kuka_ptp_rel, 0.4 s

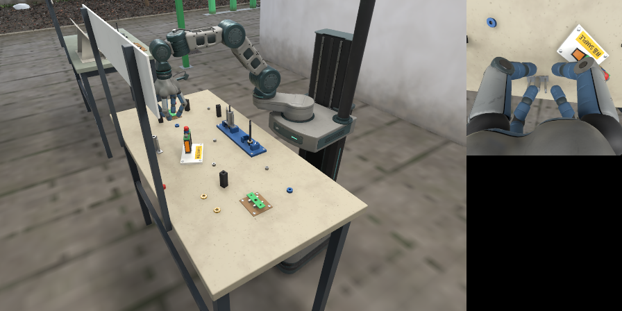R joints 56 -43 30 72 0 79 -61, 589 -238 158, -1 0 -100, 67 75 -1, 42, tips 0 -31 157, 30 0 157, 0 30 158, -30 0 158. Torso joints 574. Base. Camera 1042 828 732, -48 -66 -58, -80 60 -2

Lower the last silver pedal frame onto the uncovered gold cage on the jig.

PTP_REL {A1 -12.58, A2 16.02, A3 17.59, A4 -24.66, A5 -0.40, A6 7.29, A7 -5.07}
GRIP(42.2)
